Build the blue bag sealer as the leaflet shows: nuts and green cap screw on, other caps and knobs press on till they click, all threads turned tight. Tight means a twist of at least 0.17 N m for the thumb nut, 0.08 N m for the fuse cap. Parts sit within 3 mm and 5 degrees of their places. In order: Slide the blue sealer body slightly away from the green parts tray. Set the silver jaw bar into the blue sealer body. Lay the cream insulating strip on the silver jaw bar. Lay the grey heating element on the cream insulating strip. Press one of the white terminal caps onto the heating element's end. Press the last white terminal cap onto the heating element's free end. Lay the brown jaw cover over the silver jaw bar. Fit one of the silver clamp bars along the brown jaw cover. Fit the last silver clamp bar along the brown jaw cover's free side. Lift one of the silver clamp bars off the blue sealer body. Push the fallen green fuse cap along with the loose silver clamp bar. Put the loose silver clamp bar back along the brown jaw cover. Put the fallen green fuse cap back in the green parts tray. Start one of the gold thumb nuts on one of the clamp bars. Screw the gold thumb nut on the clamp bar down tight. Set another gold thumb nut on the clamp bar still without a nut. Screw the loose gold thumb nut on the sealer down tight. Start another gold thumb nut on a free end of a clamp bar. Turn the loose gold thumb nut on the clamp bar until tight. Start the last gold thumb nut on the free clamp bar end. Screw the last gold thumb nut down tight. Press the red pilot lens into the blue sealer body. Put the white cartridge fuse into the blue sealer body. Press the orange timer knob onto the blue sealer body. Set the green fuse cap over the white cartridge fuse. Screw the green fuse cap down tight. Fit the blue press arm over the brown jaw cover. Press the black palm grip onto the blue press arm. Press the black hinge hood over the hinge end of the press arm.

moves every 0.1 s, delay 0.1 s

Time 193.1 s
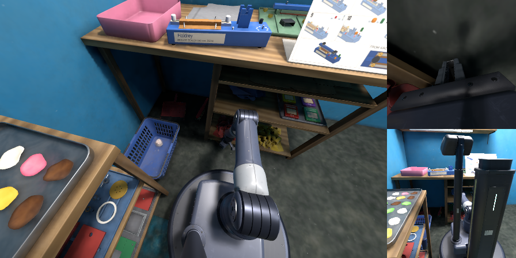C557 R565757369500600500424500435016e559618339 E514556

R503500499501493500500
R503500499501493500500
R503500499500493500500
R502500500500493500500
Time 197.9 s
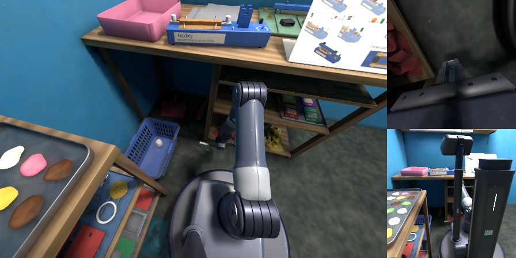C557 R544712350500600501474501403016e543570329 E514556

R470441491500497501500
R473439495500497500500
R475437498500497500500
R477436501499497501500
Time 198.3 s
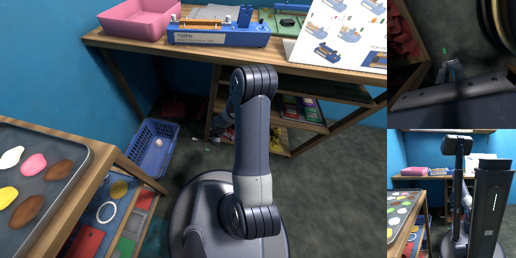C557 R532686347500600501479501402016e535548312 E514556

R479436502499497501500
R480436503500496500500
R481435503500496500500
R483435502500497500500
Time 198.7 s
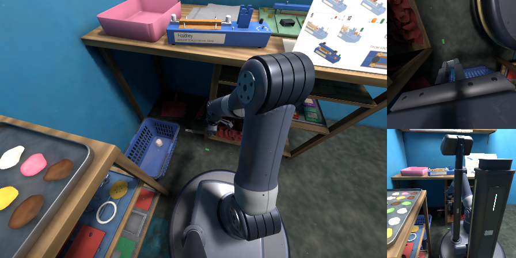C557 R523658349500600500484500401016e534534292 E514556

R485434502500497501500
R487434502500497501500
R488434502500497500500
R490437501500497500500
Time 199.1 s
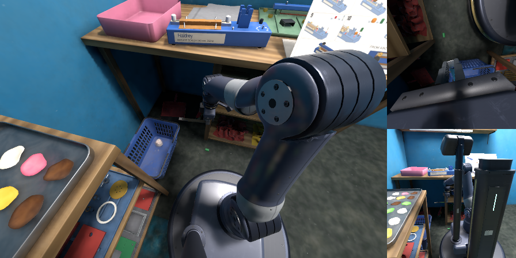C557 R517629350500600501489501401016e536527276 E514556

R491440501500497500500
R492449501
R494456501
R496465500
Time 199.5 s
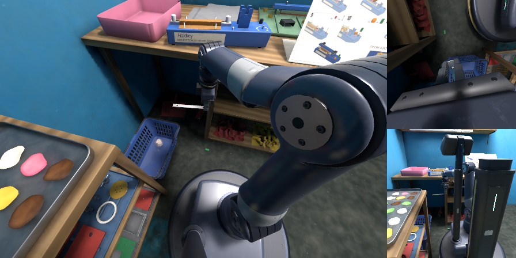C556 R514606351500600501491501400016e537525269 E514556

R496473500
R498486500
R499496499
R500501499
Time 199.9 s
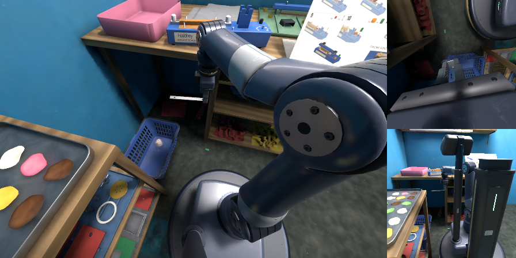C556 R513598352500600501491501400016e537525268 E514556

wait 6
R500500498
R500496498e498498512
R500490499e498492512
R500485499e498487512
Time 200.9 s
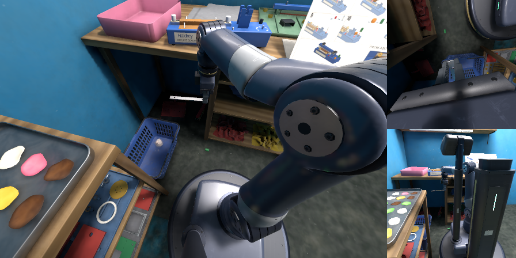C557 R513598351500600500491501400016e537524268 E514556

R500482499e498484512
R500477499e498482512
R500473499e498481511
R500476499e498482512
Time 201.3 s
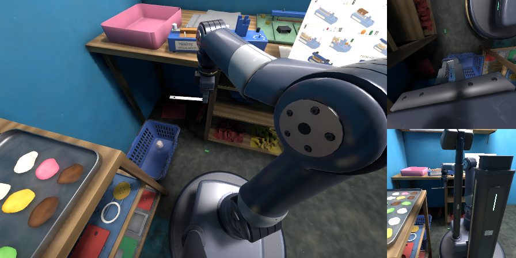C556 R512598351500600501491501400016e537524268 E514556

R500479499e498482512
R500481498e498483512
R501480498e498483512
R501481499e498483513
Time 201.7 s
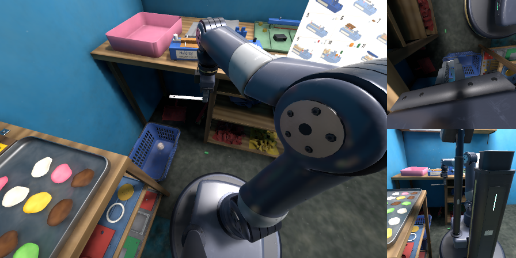C556 R512597351500600501491501400016e537524267 E514556

R500480499e498482513
R500479499e498482513
R500479498e498482513
R500480498e498483513
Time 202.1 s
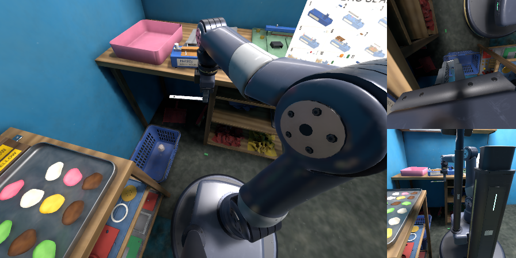C557 R512597351500600501491501400016e537524267 E514556

R500481499e498483513
R500480499e498483514
R500480499e498483513
R500480498e498483513
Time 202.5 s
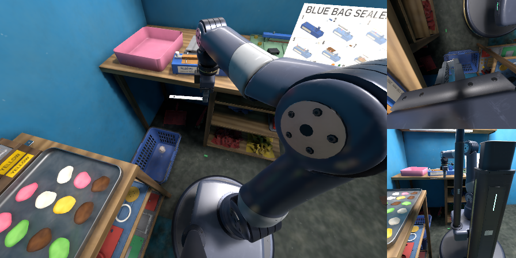C557 R512597351500600500491501400016e537524267 E514556

R500481498e498483513
R501481499e497483514
R501480499e497483514
R500480499e497483514
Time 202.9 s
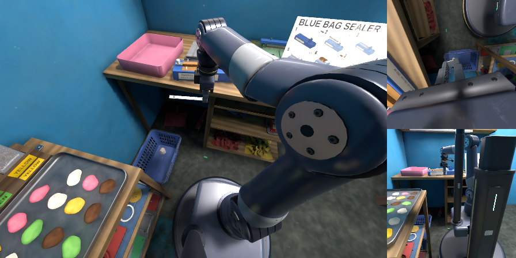C557 R512597351500600501491501400016e537524267 E514556

R500480498e497483514
R500483498e497483514
R500487498e497484515
R500492499e497491515
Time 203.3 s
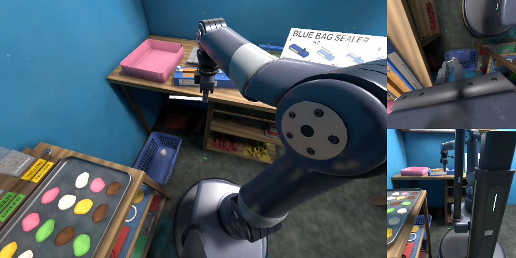C556 R512598351500600501491501400016e537524267 E514556

hold
hold
hold
hold
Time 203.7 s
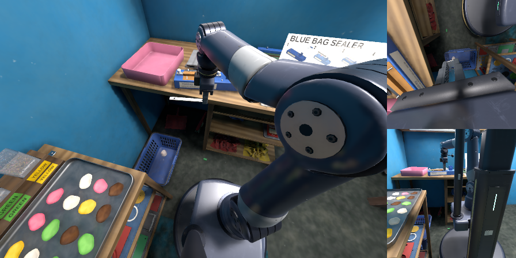C557 R512599351500600501491501400016e537525267 E514556

hold
R504499512
R507499527
R510500539
R513500547
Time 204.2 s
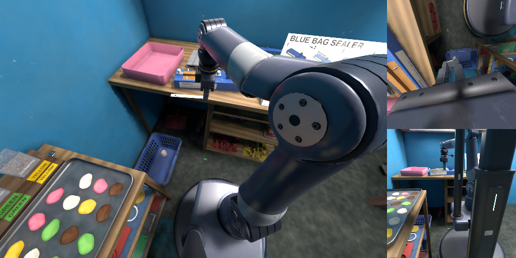C556 R514598359500600500491500400016e535528276 E514556

R514500551
R514499551
R513499548500500500500
R512500544
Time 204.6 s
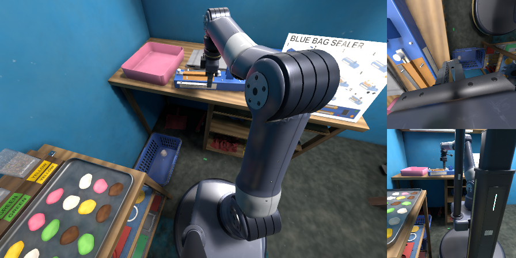C557 R519598378500600500491500400016e534534291 E514556

R510502537
R508504527
R505507516
R503510507
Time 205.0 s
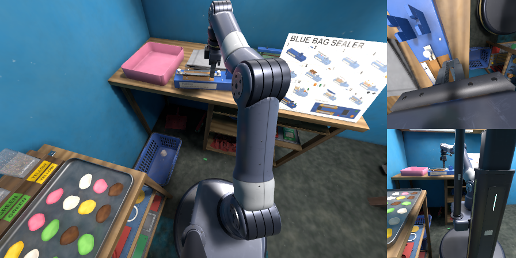C557 R524599397500600500491500400016e534547310 E514556

R501507501
hold
R500501497
hold
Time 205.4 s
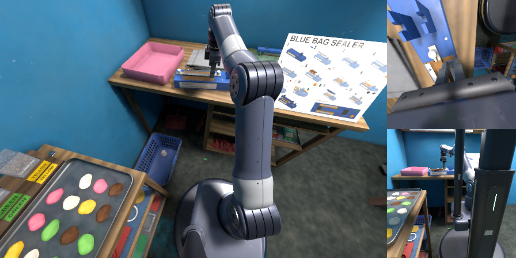C557 R524601398500600500491500400016e534548310 E514556

hold
hold
hold
R501500497
hold
R501500497
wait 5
R500502498
R500504498
R500505498
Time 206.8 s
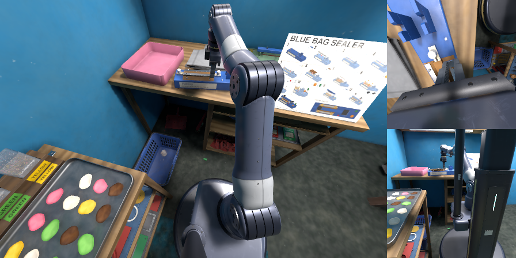C557 R524602398500600500491500400016e534548310 E514556

R500504498
R500504497
R501504497
R501504497
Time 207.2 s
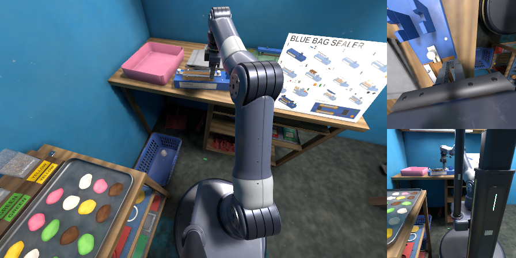C557 R524603398500600500491500400016e534548310 E514556

R501504498
hold
hold
hold
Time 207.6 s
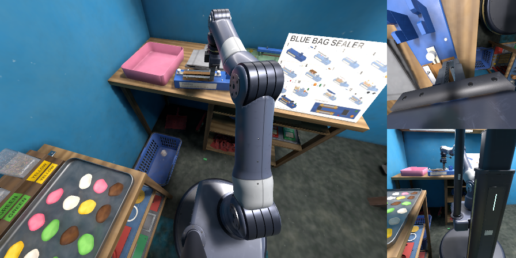C557 R524604398500600500491500400016e534548310 E514556

R500503497
R500506497
R500506498
R501505498
hold
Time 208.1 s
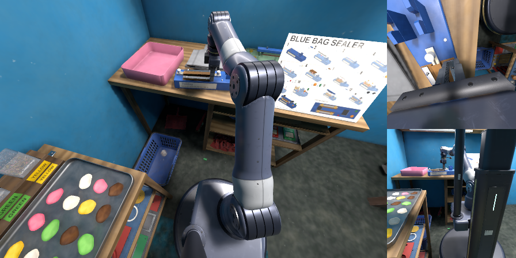C557 R524606398500600500491500400016e534548310 E514556

hold
hold
R500501498500499500510
R500501498500499500506
